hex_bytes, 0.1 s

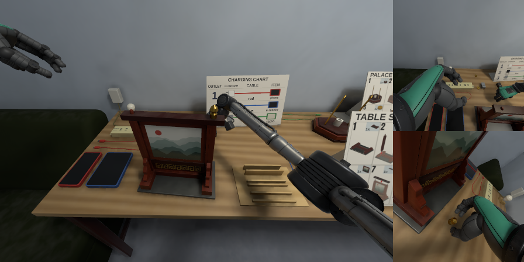R 9 434 428, 0 100 0, -99 0 -11, 36, tips 15 21 124, 24 73 125, 6 71 125, -10 40 66, -21 39 59. L -339 92 344, 62 76 16, 25 0 -97, 38, tips 15 -20 125, 24 -73 126, 6 -73 125, -10 -40 66, -21 -39 60. Base. Head 0 30. Camera 1275, 0 63 78, 100 0 0

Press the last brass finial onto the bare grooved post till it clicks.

8037FB838800800800B2C8008008008007F48008007F0800800800800800800800800800800800800800999800800800800800800800800800800800800800800800800800800800800
